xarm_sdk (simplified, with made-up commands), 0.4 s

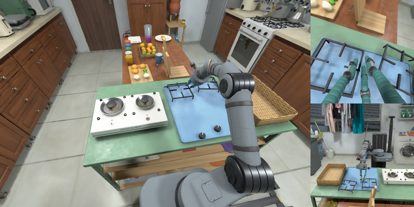R 720 -227 62, 57 0 -82, 71 -50 49, 28. Base. Head -10 47. Camera 18 155 667, 67 -12 -73, -17 -98 0
arm.set_servo_cartesian([720.0, -227.0, 62.3, 149.0, -16.5, 64.6])
arm.set_gripper_position(184)
base.move(0.0, 0.0, 0.0)
head.move(-10.0, 46.9)

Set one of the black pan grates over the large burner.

arm.set_servo_cartesian([733.4, -227.0, 43.6, 148.9, -16.5, 64.6])
base.move(0.0, 0.1, 0.0)
